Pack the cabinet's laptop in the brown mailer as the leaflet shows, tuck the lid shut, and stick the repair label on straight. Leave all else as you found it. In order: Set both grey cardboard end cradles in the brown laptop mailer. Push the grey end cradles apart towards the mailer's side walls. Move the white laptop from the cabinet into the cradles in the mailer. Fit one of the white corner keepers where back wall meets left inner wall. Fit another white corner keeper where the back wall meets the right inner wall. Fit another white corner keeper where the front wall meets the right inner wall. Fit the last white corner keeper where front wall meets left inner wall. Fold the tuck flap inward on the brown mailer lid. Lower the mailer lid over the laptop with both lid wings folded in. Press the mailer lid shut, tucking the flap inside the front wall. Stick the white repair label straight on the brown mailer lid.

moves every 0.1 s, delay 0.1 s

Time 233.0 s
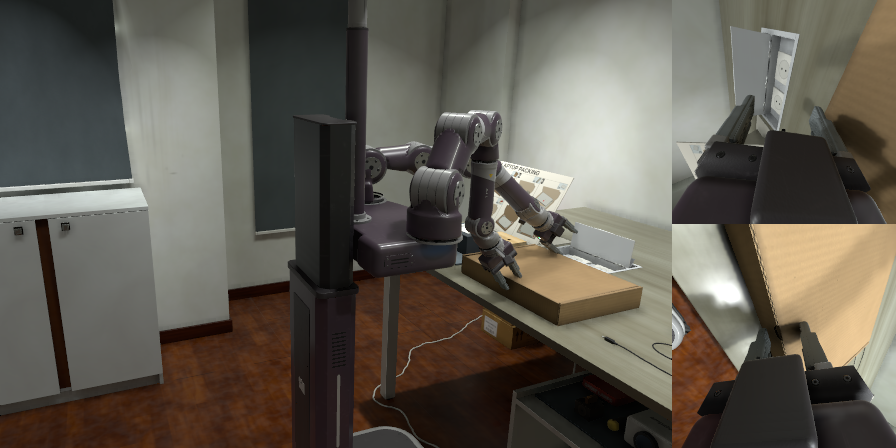C516 R634653634553581523575442532044e598537611 L699643695574560532445580477080e602568663

R489475495e492475497 L484472496500500501497e498481499
R490460495 L470472500501504504500
R494456495500501500495 L458485504502509508496
R500469492500502501500 L467495505502510509500
R505487488499502503500 L483502503501510508500
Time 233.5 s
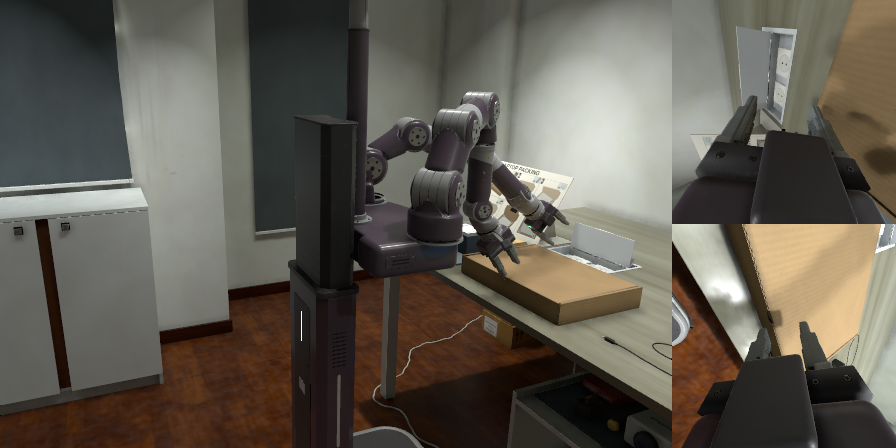C516 R631639632553582523575442532041e593523606 L688634695572563528439577482073e592556663

R509495486500503503500 L491503503501510507500
R508496485500503503500 L491502502501510507500
R506494484500503503500 L490499501501509506500
R505494485500503503494 L489499500501509506495
R507495483500503503500 L489500501500511506500
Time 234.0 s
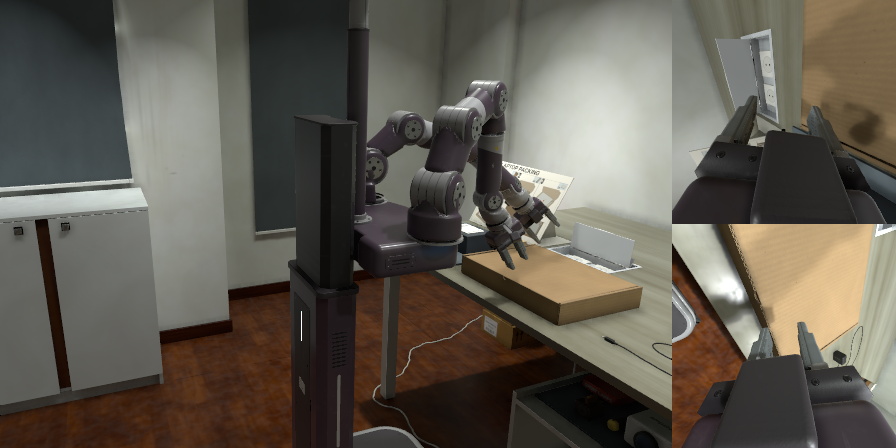C516 R635635625549585520580447528038e596518599 L682635696567572517427569495073e588554667

R509496480500504504500 L488501501500514506500e494504510
R510497479500505504500 L487501501500515507500e497501511
R511496478500505504500 L486501501500515507500
R512496475501505505494 L483502501499517507494e501496514
R516495465501508507500 L477503501497524508500
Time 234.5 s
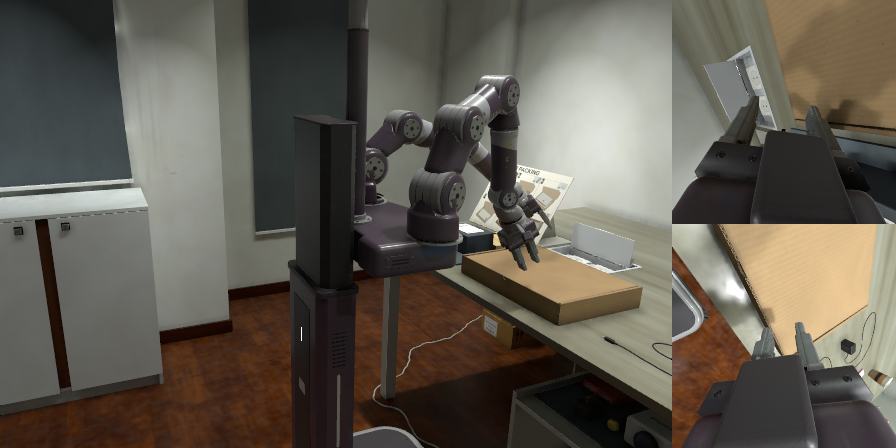C516 R641633615544588517585453522032e601514591 L675636697560580501421559514068e586554671

R521493456502510509494 L471501502494531508494
R524492453502511510500 L466502503491535506500e514484541
R524492452501512509494 L464501503488535502493e513492542
R524493450499513507500e508500470 L462502504483535493500e503509543
R523493449499513507495e512500473 L460500505475540484492e497529550
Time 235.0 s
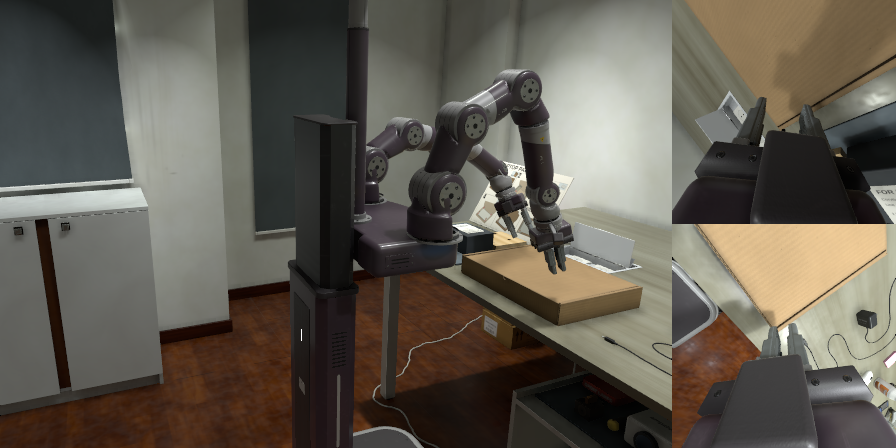C516 R653629594532594512594467505014e607512574 L661637697536588469425547546049e586556682

R523492449500513507500 L448498508466549475500e462502482
R522494454503511508500 L431499511458556468494e441510474
R518495466513506507500 L417498515453560460500e425514469
R514494477521502506500 L402496519448562452500e415510467
R514492481527501504491 L385497524446562447500e404507466
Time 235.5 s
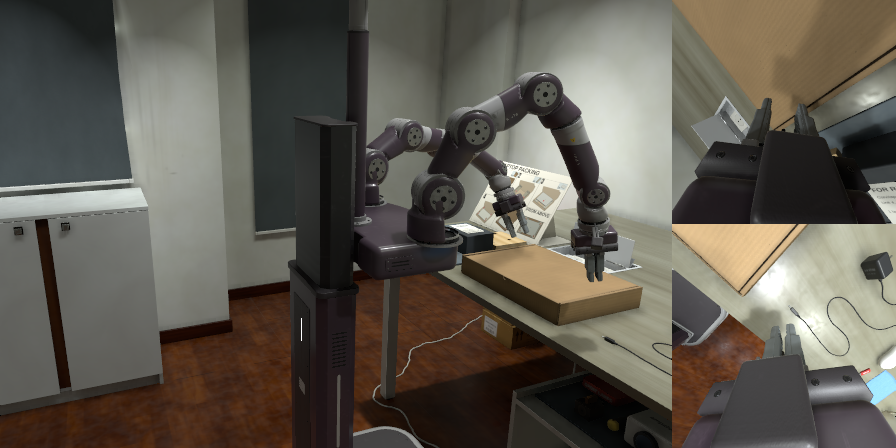C516 R666626570519597515597483484009e613513558 L660637697535588468425547547035e586557682

R516490479532501504500 L364498532446558445500e391504465
R515490481529501503500 L352499536447556445500
R508495490515501501500 L350500536
hold
hold
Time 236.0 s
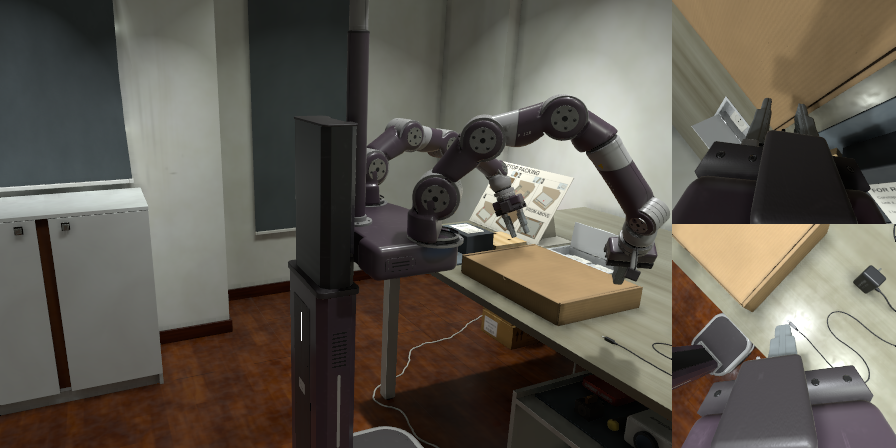C516 R674622561512582556598500479000e620524539 L660637697535588468425546547035e586557682

hold
R499499500
hold
hold
hold
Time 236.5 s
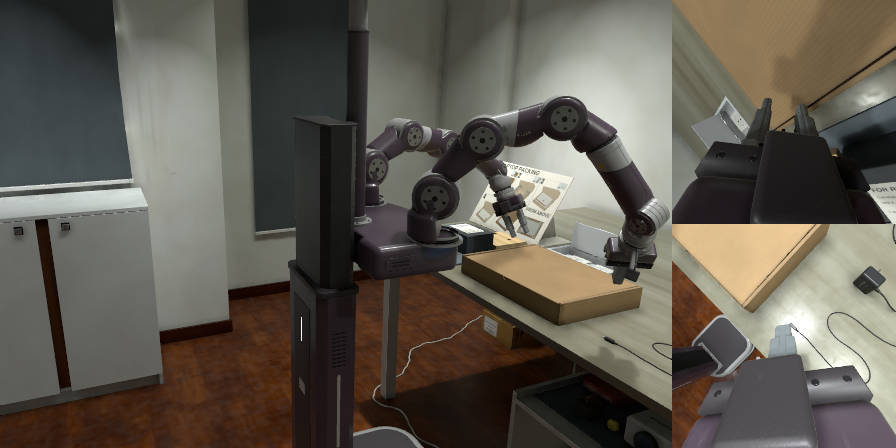C516 R674622561512582556598500479000e620524539 L660637697535588468425546547035e586557682

hold
hold
hold
L499499500500500500500
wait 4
L495497516504489498500
L492494532509478496500
L489491538510473495500
L489491538510473496500
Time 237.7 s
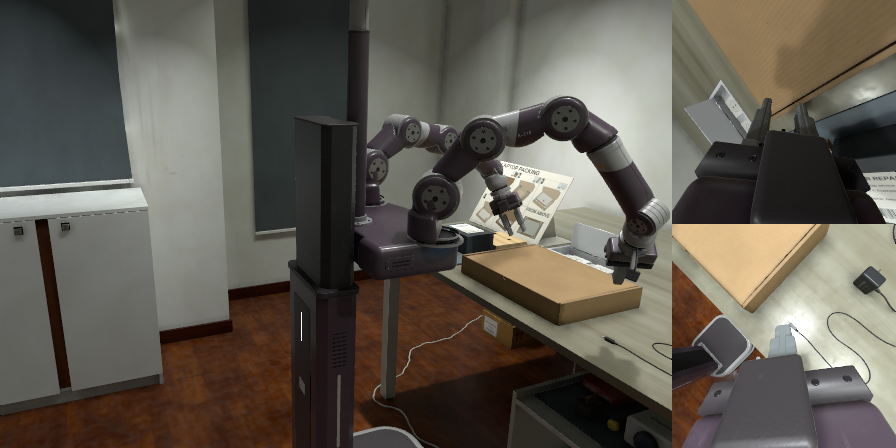C516 R674622561512582556598500479000e620524539 L658636704541589480419546537035e583552682

L489492538511473496500
L489493539511473496500
L488493538510474496500
L487493536510475497500
L492493523507483497500
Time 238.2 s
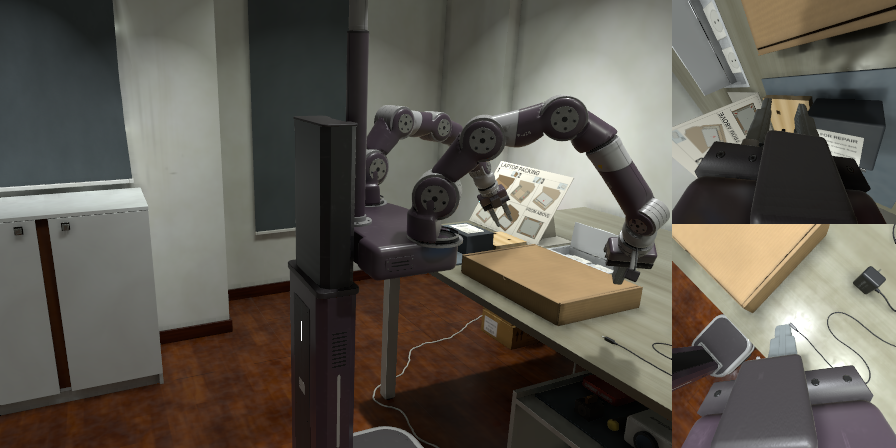C516 R674622561512582556598500479000e620524539 L652633724548586519413548503035e577543680

L497496508
hold
hold
hold
B502505500
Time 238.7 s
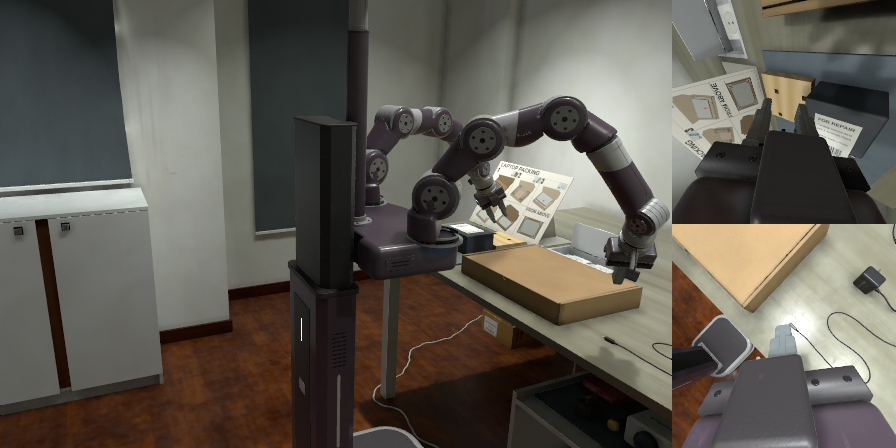C516 R674622561512582556598500479000e620524539 L650631730546583531414551494035e578540680

B505514500
B509526500
B513537500
B517546501
B519554501
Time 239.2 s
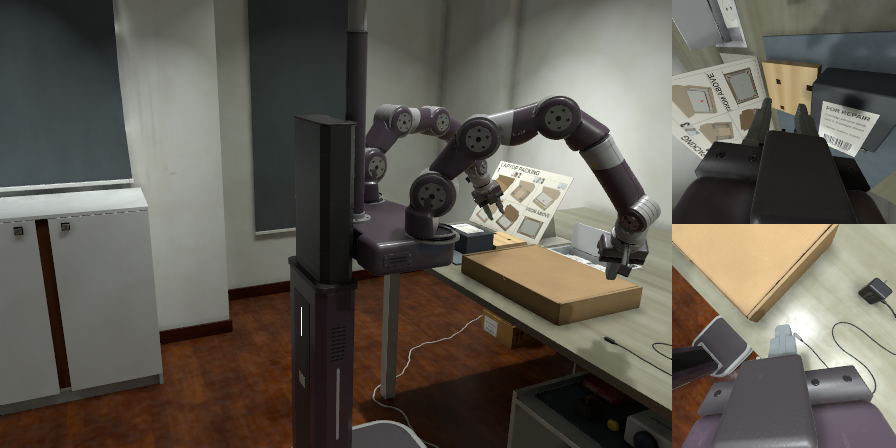C516 R673622572512582556598500479000e619524550 L650631740546583532414550494035e577540692

B521558501
B522559500
B521559500
B519555501
B518550501
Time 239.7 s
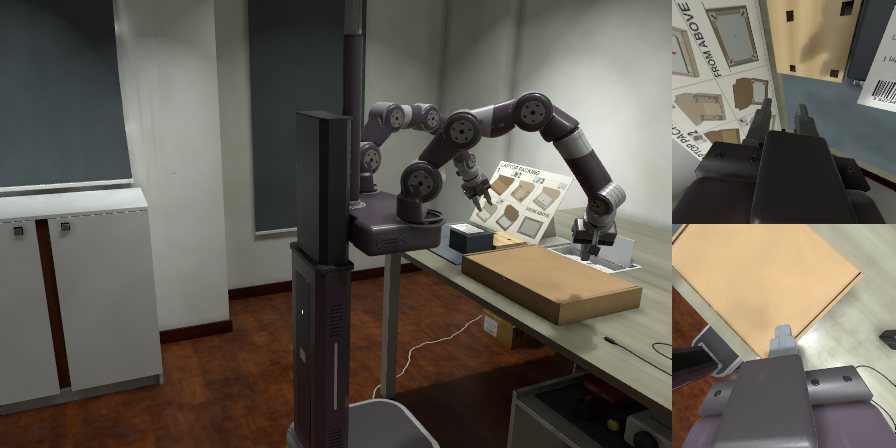C516 R671622606512582556598500479000e618524583 L647631774546583532414550493035e575540724

B515542501
B512532500
B508521500
hold
hold
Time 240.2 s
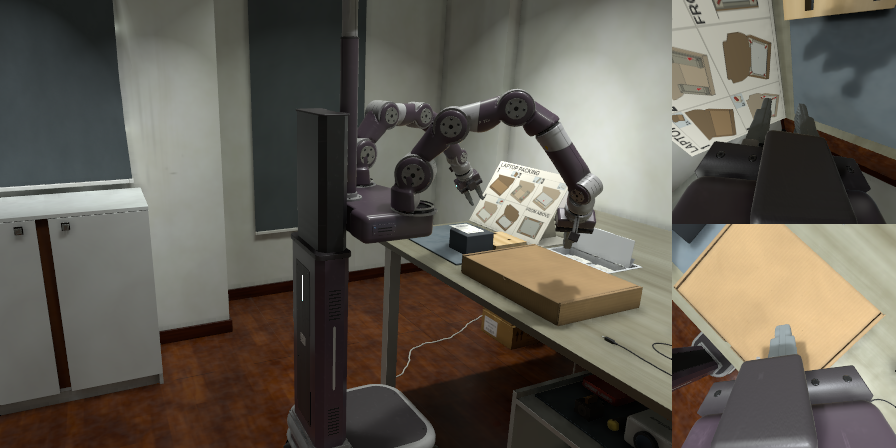C516 R670622628512582555598500479000e616524605 L646631797546583531414551493035e574540746

hold
hold
hold
hold
L499499501
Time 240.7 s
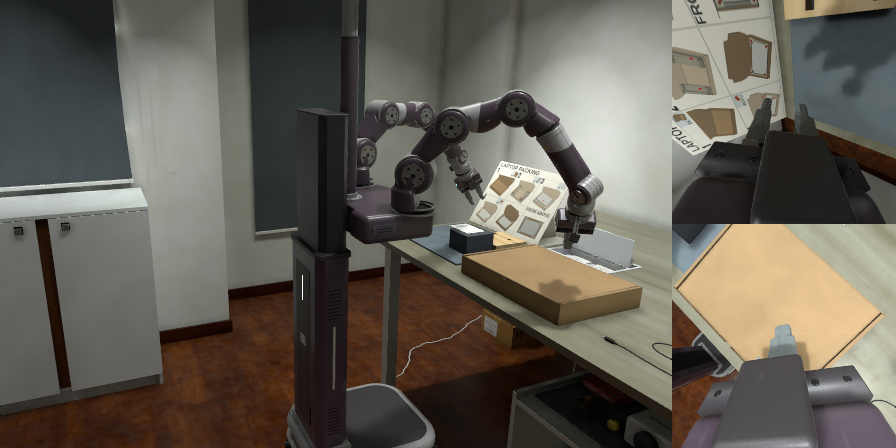C516 R670622628512582556598500479000e616524606 L646631796546583532414550493035e574540747

hold
hold
hold
hold
L500499501500499499500
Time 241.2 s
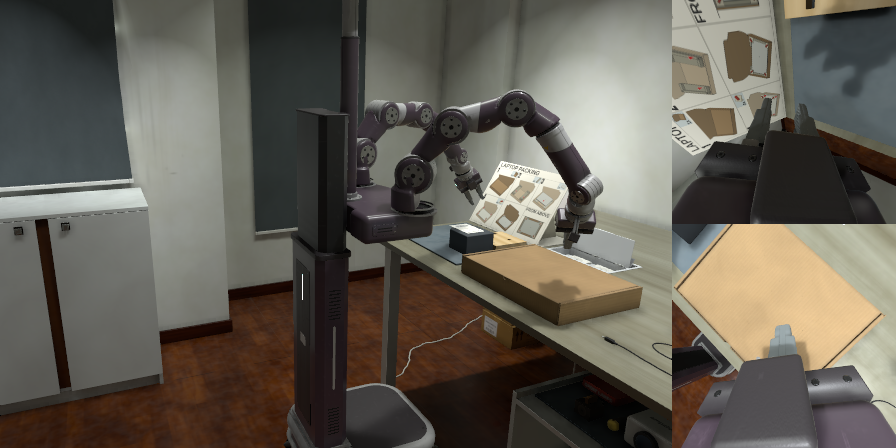C516 R670622628512582556598500479000e616524606 L646631796546583532414551493035e574540747

L501499501499497497500
L503499502499494495500
L505498504498491492500
L508498505497489489500
L510498507496486485500
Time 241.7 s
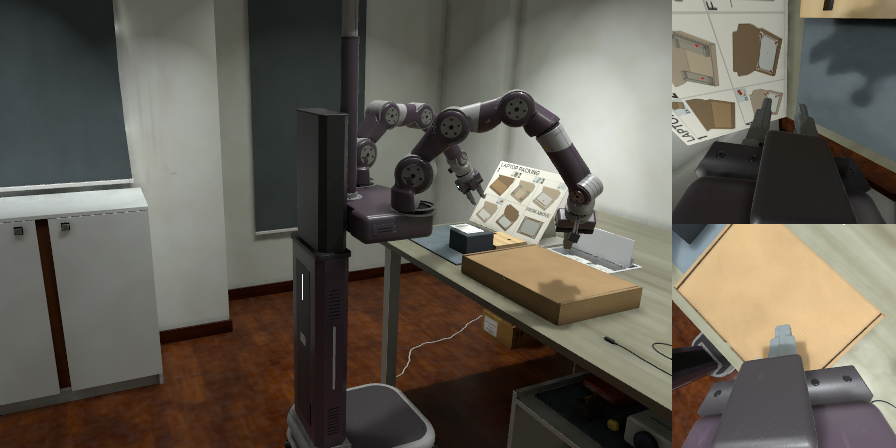C516 R670622628512582556598500479000e616524606 L648631798550579535420558483035e574541747

L512496507494484482500e503508501
L514494507492482479500e504507501
L515493505490481475500e504508501
L515491503488481472500e504510501
Re500501500 L515488502485482468500e504510501
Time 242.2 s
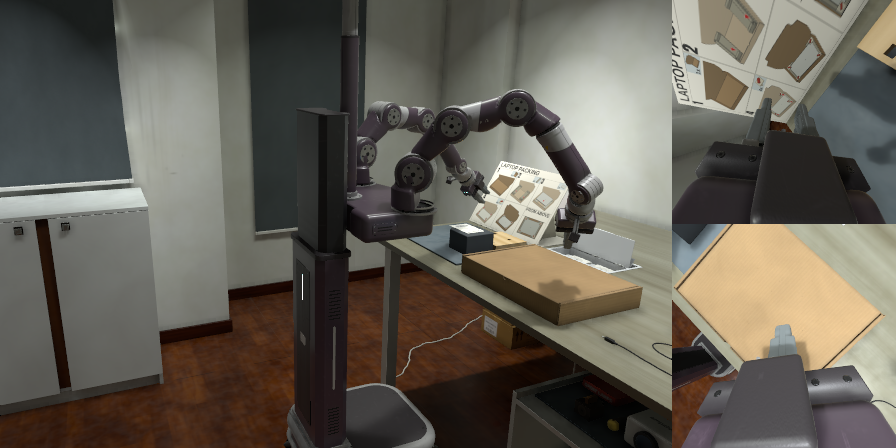C516 R670622628512582556598500479000e617523606 L656629801565562544459578452035e576544747

L514486500482484466500e504512501
L513484497480486463500e504513501
L513480493478490461500e504515502
L516471488481501460500e504516505
L519467480497518469500e502517513
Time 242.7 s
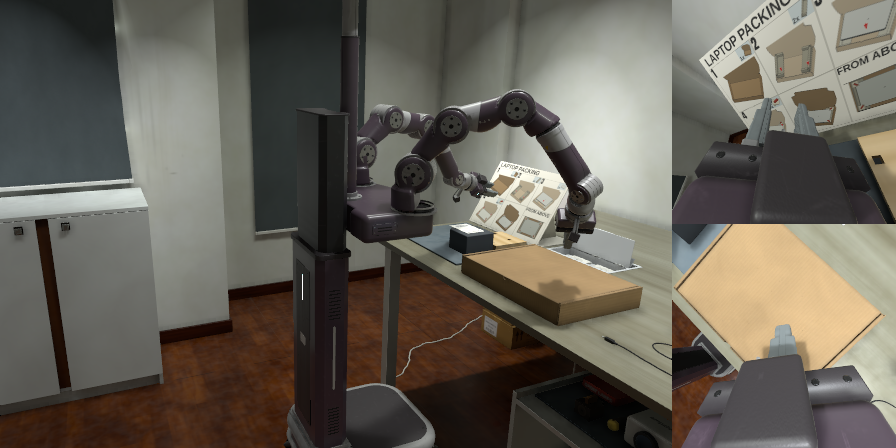C516 R670622628512582556598500479000e617524606 L664620800584527547524560424035e578550747

L516471474517530484500e499516519
L508482471530534494500e495514522
L499492469534534498500e494513522
L489500468534534499500e493512522
L480508468532534499500e493512520
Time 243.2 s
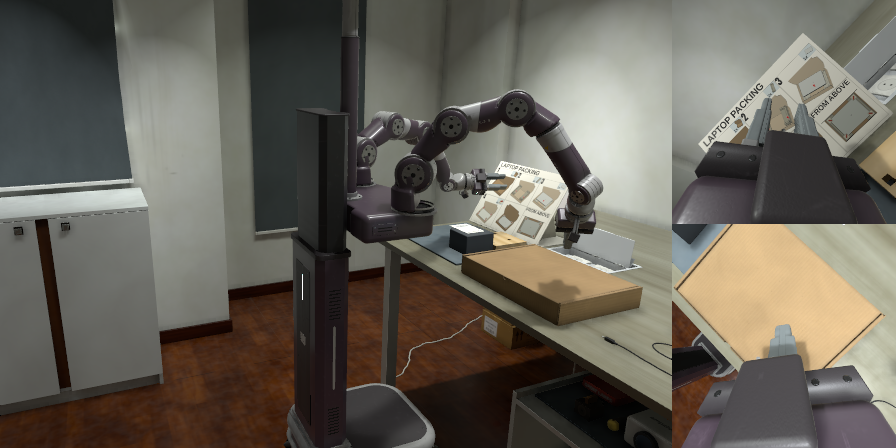C516 R670622628512582556598500479000e616524606 L670609785600501498498582443035e577557756

L471515470530534499500e492512520
L464521474527533499500e492513519
L458524479524531500500e492512517
L454526484521529501500e491510515
L452526488518528502500e492510514
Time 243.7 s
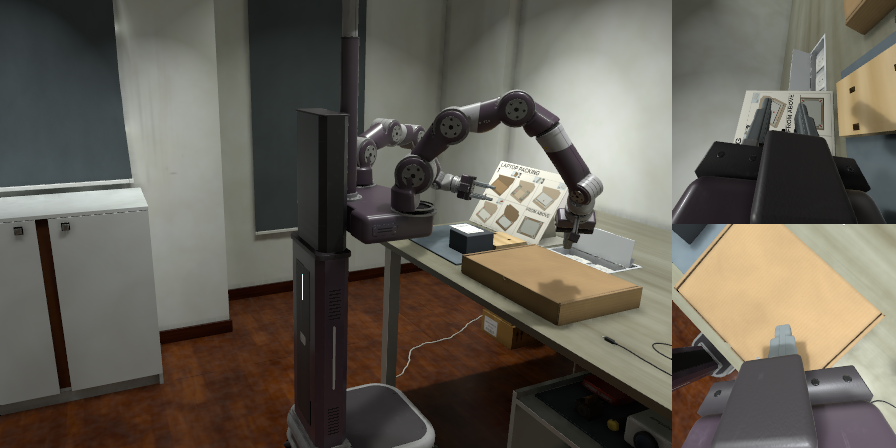C516 R670622628512582556598500479000e616524606 L653619771582515445480598497035e572562766

L452525492515526502500
L453523496513524503500
L456520499511521503500
L462516502509517503500
L468513503507514503500
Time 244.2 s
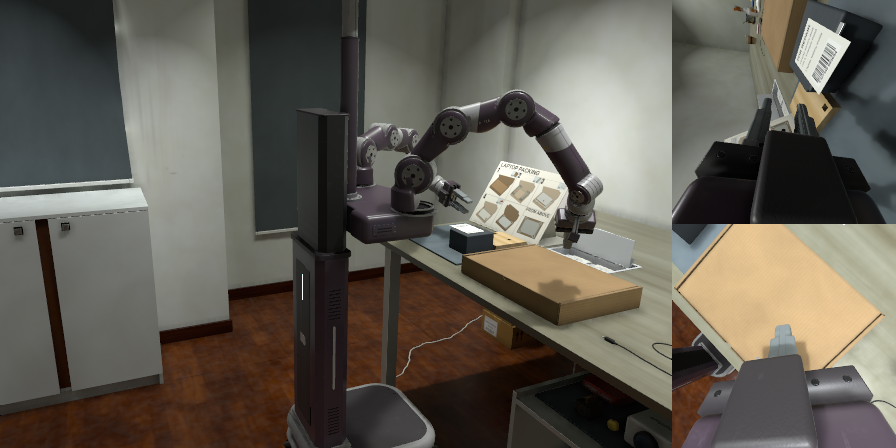C516 R670622628512582556598500479000e616524606 L629632767553534422481594528035e567566771

L475509502505511502500
L483506501503508501500
L490503501502504501500
hold
hold
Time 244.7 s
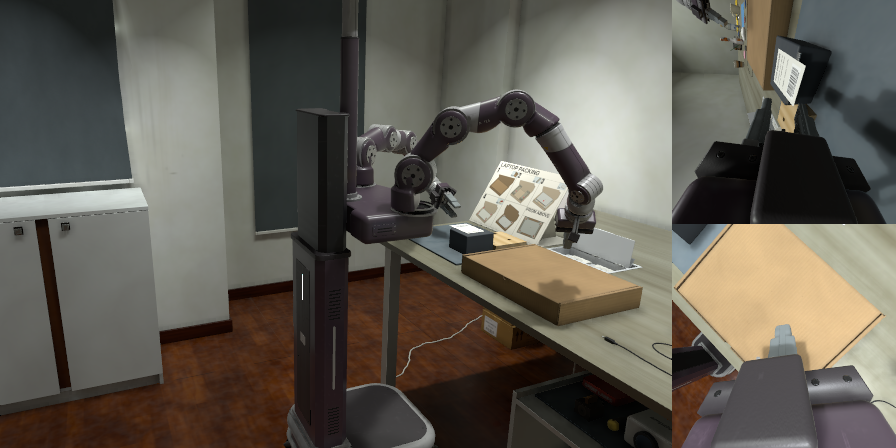C516 R670622628512582556598500479000e616524606 L619635768540540418482591536035e565568773

hold
hold
hold
L500499499
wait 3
L498510490495502498500
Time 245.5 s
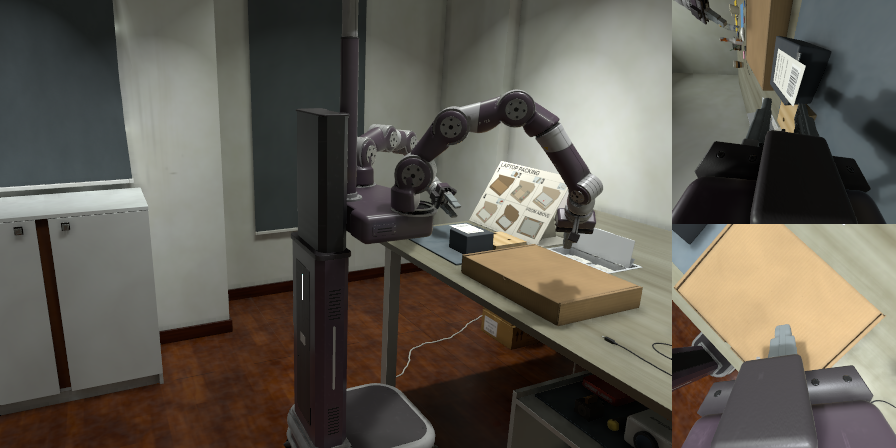C516 R670622628512582556598500479000e616524606 L619635768540541418482591537035e565568773

L497520481490504495500
L499520477491504496500
L502515478494502497500
L505510478
L505507481
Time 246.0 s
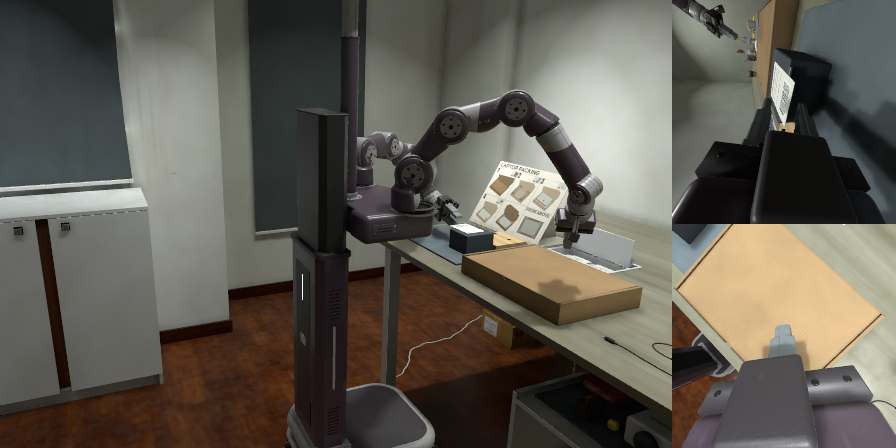C516 R670622628512582556598500479000e616524606 L620644758538528412489596526035e567580771

L503503489500500500500
L501501496500500500465
hold
hold
L498501500
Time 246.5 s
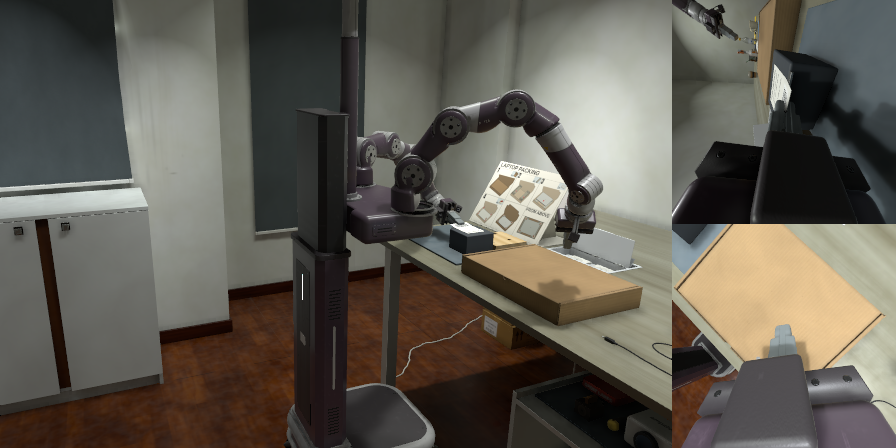C516 R670622628512582556598500479000e616524606 L622644754538527411490596525000e569580769

L498503501
L497495504498500499500
L495485507495500498500
L493472506493500496500
L493466501491500496500
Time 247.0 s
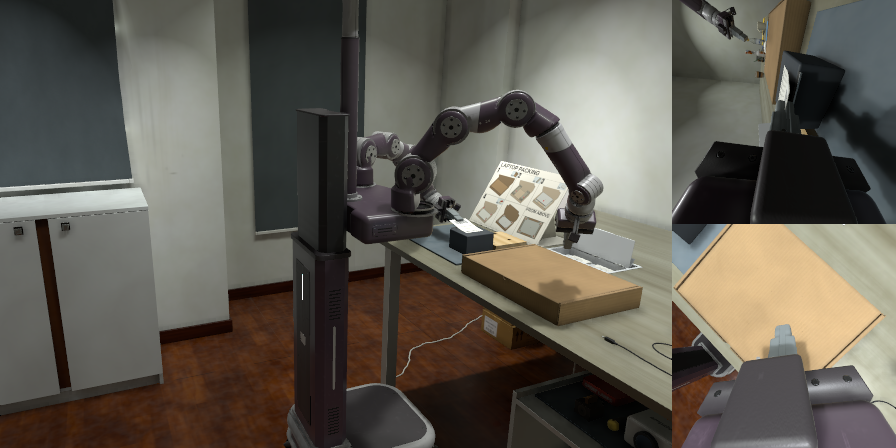C516 R670622628512582556598500479000e616524606 L621640756539520410492598519000e568580770

L498469487491495497500
Re500501500 L506475472493489498500e506461495
L513485460496485499500
L517495454499482501500
L518500451501481502500
